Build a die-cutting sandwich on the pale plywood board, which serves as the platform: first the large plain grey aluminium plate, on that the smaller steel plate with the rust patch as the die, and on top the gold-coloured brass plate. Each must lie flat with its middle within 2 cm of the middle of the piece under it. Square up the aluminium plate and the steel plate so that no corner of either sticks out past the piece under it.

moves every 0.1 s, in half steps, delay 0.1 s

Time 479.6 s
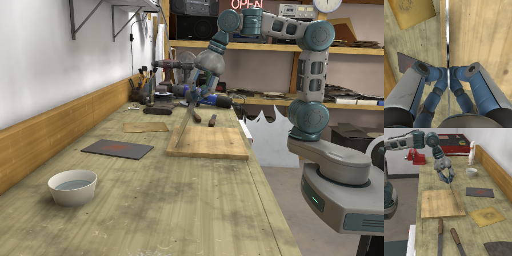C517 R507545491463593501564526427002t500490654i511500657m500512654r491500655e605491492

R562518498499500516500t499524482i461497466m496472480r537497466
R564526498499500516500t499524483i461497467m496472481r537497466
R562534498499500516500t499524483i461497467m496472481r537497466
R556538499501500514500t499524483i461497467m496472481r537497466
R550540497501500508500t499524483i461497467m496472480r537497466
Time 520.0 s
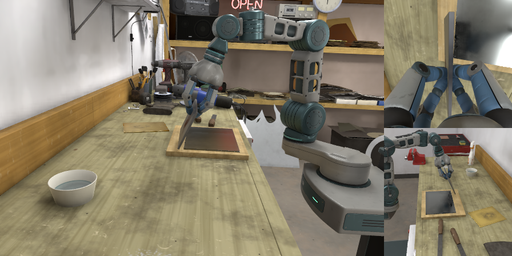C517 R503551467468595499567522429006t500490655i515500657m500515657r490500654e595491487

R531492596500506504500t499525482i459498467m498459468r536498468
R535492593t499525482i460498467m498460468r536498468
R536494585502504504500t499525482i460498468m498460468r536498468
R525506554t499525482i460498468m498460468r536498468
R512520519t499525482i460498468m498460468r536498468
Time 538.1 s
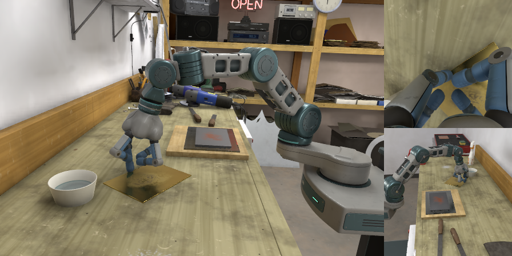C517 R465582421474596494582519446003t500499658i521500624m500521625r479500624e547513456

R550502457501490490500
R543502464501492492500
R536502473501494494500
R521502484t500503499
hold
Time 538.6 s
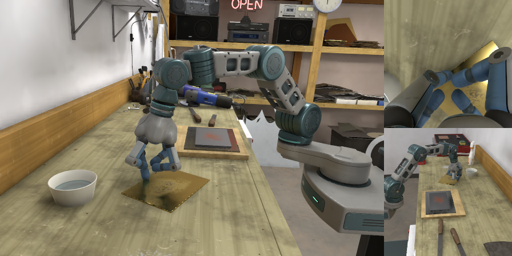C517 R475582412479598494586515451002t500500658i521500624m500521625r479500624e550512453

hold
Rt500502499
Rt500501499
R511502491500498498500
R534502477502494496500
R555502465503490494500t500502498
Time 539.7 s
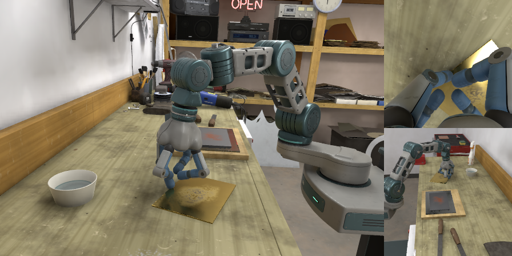C517 R494582401488599495592510462002t500500657i521500624m500521625r479500624e557508449

R557500469503488494500
R548502473501490494500t500502499
R533502483502494496500
R515502493t500501500
hold
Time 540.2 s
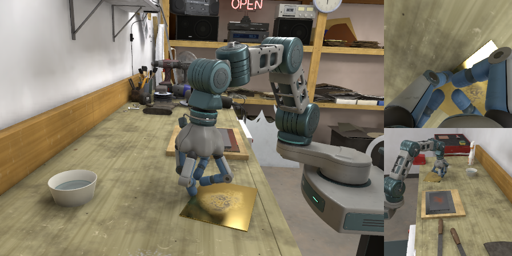C517 R505582395492600496595507469001t500501657i521500624m500521625r479500624e561506448

hold
R498502500t500501500
R502502498500498498500
R519502486500496498500e504506496
R536502475502492496500t500500499e509506491
R549504467502488496500t500500499
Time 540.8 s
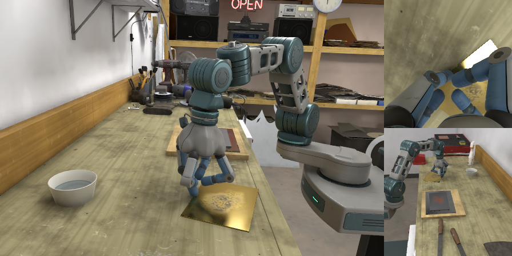C517 R507582394493600496595506470002t500500658i521500624m500521625r479500624e562507447

R549504467502488496500t500501499
R551504469502488496500t500503498
R549504469504488496500
R552504471504488496500
R552502473502488496500
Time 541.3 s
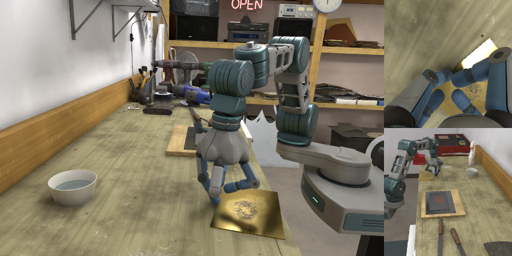C517 R522582385497600498598503482002t500500657i521500624m500521625r479500624e566505443

R544502478502490496500t500502499
R535502483502492496500
R521502490
Rt500502500
hold
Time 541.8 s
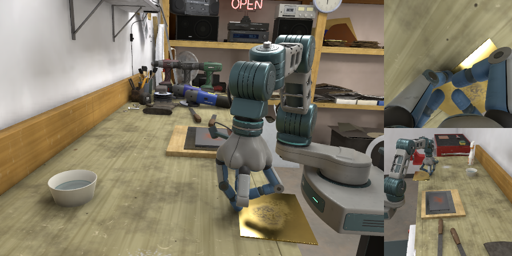C517 R529582381499600499599501488001t500501657i521500624m500521625r479500624e568505442

Rt500501500
hold
R500492500500504500500
R504470500500510502500
R514460499499518506500t500501500
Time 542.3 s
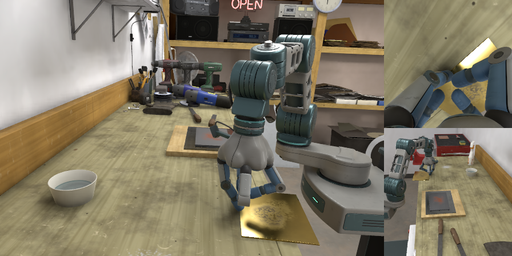C517 R530578381498600499599502483001t500501657i521500624m500521625r479500624e568504442

R532472499497526510500t500499500
R544486498495530513500
R548488498497532512500t500499500
R548488498497532512500
R548490496497532514500
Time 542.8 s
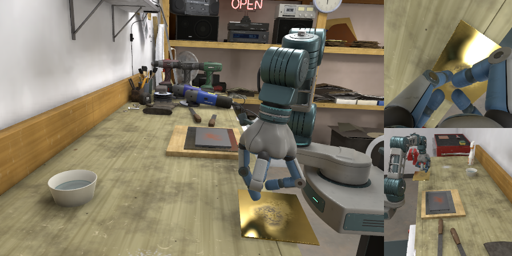C517 R540575380488599498591510459002t500500657i521500624m500521625r479500624e578499446

R548490498497532514500
R548490496497532512500
R548490496497532512500e529500491
R548490496497532512500
R550490497497532512500
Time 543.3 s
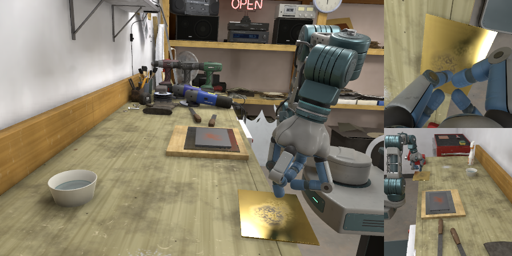C517 R552572380475597500573518434002t500500657i521500624m500521625r479500624e586498446

R550490495497532512500
R538494496499526510500
R520498498
hold
hold
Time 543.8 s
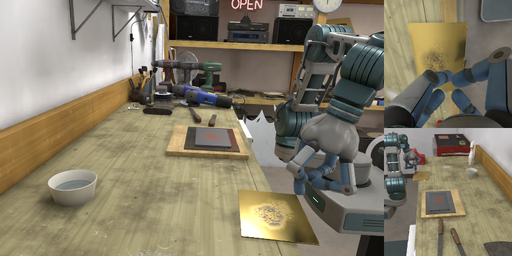C517 R559570379469595503559522422002t500500657i521500624m500521625r479500624e589498442

hold
Rt500499501i501500501r500500501
Rt500486505i507500511m500506511r493500511
Rt500458510i528500529m500528529r472500529
Rt500427506i555500534m500556534r444500534
Rt500424496i565500522m500565522r435500522
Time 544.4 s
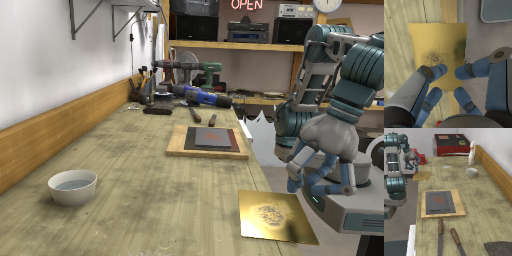C517 R559570379469595503559522422062t500461668i543500650m500543651r457500651e589498442

hold
Rt500473491i528500498m500527498r473500498
hold
Ri504500499
Rt500495497i501500498m500501498r495500498
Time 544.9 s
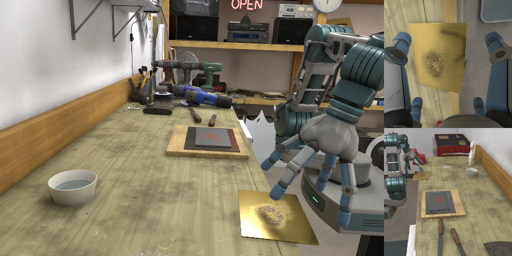C517 R559570379469595503559522423160t500407658i593500657m500593657r406500657e589498442

Ri491500503m500489503
Ri481500506m500481506
Ri481500505m500481505
Rt500499500i481500504m500481504
Ri480500503m500480503
Ri480500502m500480502
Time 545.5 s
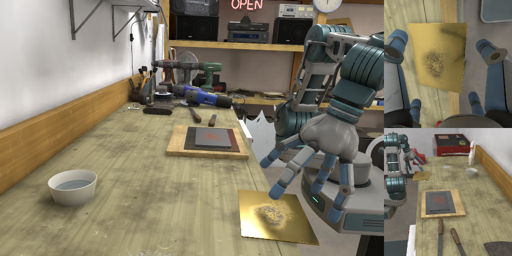C517 R559570379469595503559522423150t500402655i572500663m500571663r403500656e589498442

Ri480500501m500480501
Ri480500500m500480500
Ri481500498m500481498
Ri481500497m500481497
Ri481500496m500481496
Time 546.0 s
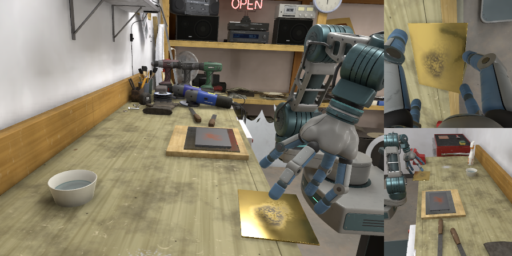C517 R559570379469595503559522423121t500402655i543500664m500542664r403500656e589498442

Ri483500496m500483496
Ri485500497m500485496
R510508499501502508500i487500497m500487497
R528522497502502522500i490500498
R542534494505500534500
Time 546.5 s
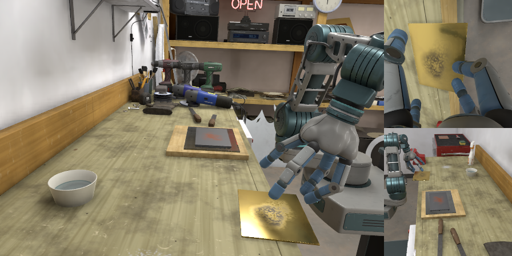C517 R561571379466594504558524422098t500402655i520500659m500519658r403500656e591498440

R546538496506500538500i497500499e540510452
R534546497505500532500e532508455
R518552498502500520500e519506466
R502554500501500508500e506504479
R490550503e497502488
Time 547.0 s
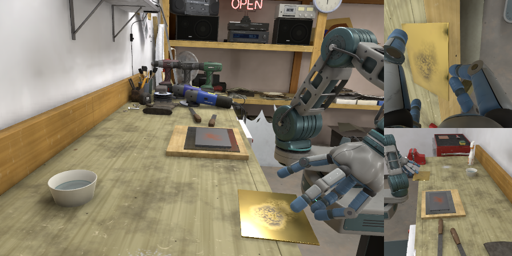C517 R568583378443582506550540423095t500402655i516500657m500516658r403500656e598500431

R478538504e491502495
R468522503e486500501
R464510503
R464504505
R470502505
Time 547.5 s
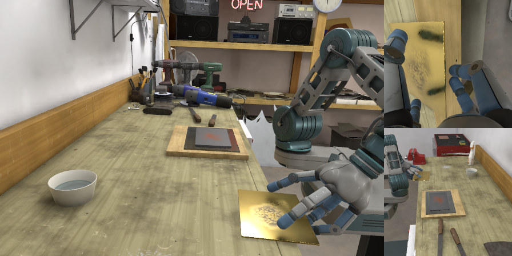C517 R561590379443582506550540423095t500402655i516500657m500516658r403500656e595500430

R474500502
R482494502
R492486501
R496476500
R496468500m500499499
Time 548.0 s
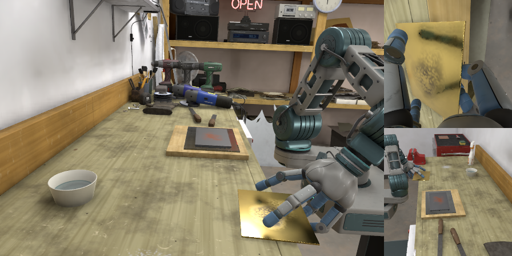C517 R556589380443582506550540423095t500402655i516500658m500517658r403500656e593499432

R494462501i499500500m500498498
R494458501i498500500m500497498
R496466500m500497498
R498482502i497500499
hold
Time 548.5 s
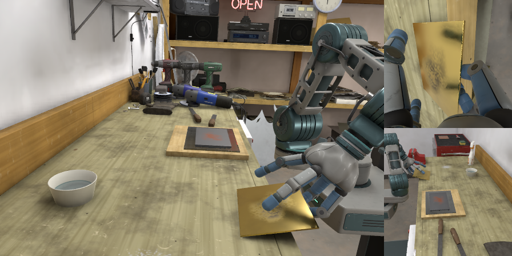C517 R555580380443582506550540423094t500402655i516500658m500515657r403500656e592497434

hold
hold
Rt500509502i501500500m500502502r502500500
Rt500523506i502500499m500502503r517500506
Rt500534508r519500506
R500498500t500535505i501500499r519500506
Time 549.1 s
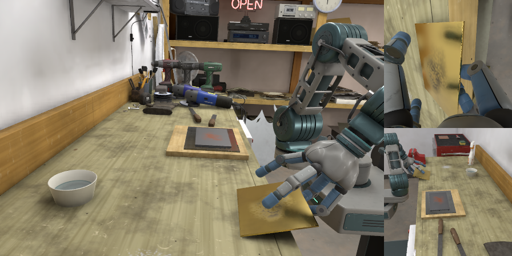C517 R555580380443582506550540423082t500417660i517500658m500518659r410500658e592497434

Rt500535501i499500499m500498499r520500504
Rt500533498i498500500m500495497r520500503
Rt500528497i496500500m500495496r520500502
Rt500524496i495500501r520500501
Rt500524494i494500500m500496496r520500499
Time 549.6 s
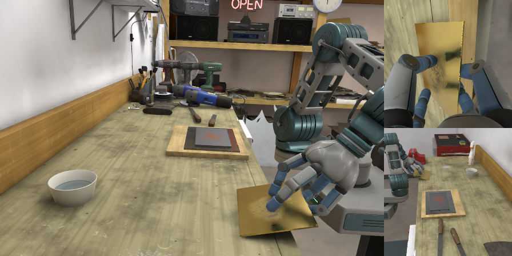C517 R555580380443582506550541423034t500464662i517500658m500517658r439500664e592497433

Rt500525492i493500499m500495496r520500499
hold
Ri498500497m500498501r519500496
Ri500500498m500496501r519500496
R500500498i502500498m500492500r519500495
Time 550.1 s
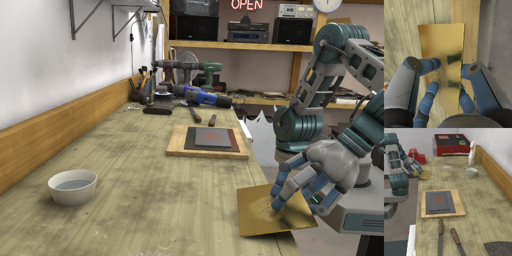C517 R555579380441580508548543424030t500470661i519500659m500519658r469500662e593497432

R498492498i498500497m500492499r518500493
R496488498i493500496m500488497r518500493
R494486499i488500495m500485494r518500493
R494486501
R492484501
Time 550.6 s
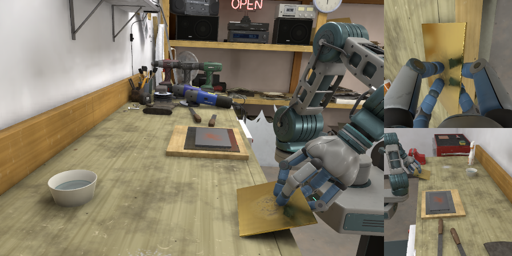C517 R554576380441581507549542424020t500479659i518500657m500518660r479500659e592497434

R490482501
R490478501
R488476503t500510496i501500502m500503499r517500492
R488476503t500512495i502500503m500508500r517500491
R492480501t500513494r516500491
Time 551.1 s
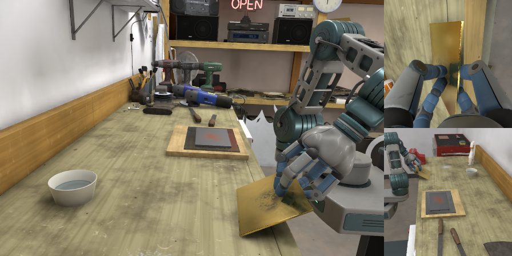C517 R551571380443582507550541424008t500488655i516500657m500516658r488500655e590495435

R496490500t500511494m500506499r516500490
Ri496500499m500500498r516500490
Ri492500495m500494497
R500500500m500489498r515500491
R498498500t500499503i494500497m500501500r498500503
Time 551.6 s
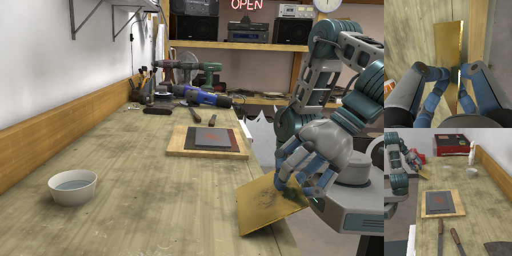C517 R550569380443582506550540423010t500491654i518500659m500520657r491500654e590495436

R496492500t500498501i490500495m500495497r501500500
R492486501500500498500t500510494i473500484m500479487r517500489
R488484501500500496500t500522484i459500470m500463474r533500474
R486482501500500496500t500525481i458500465m500463471r537500468
R484480503499500494500t500524482i460500467m500466473
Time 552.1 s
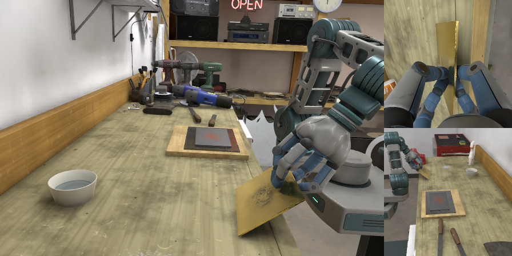C517 R548566380445583506551539423004t500490655i512500656m500513654r490500655e589495436

R480480502499500490500m500467475
R472476503499500486500t500523483i461500468m500468475
R464470505499500484500
R456458506496500476500
R453446508495500470500
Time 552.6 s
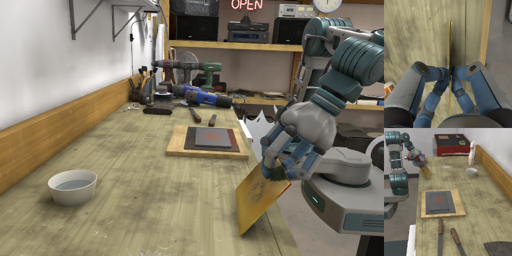C517 R542561381455589506555533423003t500490655i512500656m500512654r490500655e584494439

R450436523496498478500i462499469m499469477
R447442539499498490500
R443462558
R436486568500500500500
R435496578500498500500i462499469m499470477r536499468
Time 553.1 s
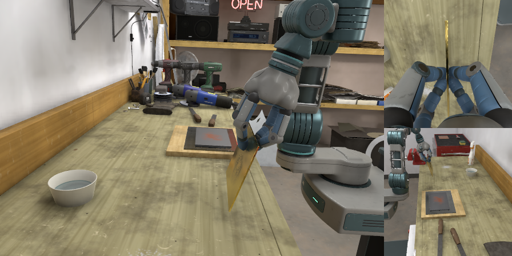C517 R528549390468595503560523423003t500490655i511500656m500512653r490500655e580492443

R441496582i462498469m499470477r536499467
R447496583498498500500i462498470m499470478r536498468
R452496585i462498470m499470478r536498468
R456486588498498500500i463498470m499470478r536498468
R462478588t500524482i463498470m499470478r536498468
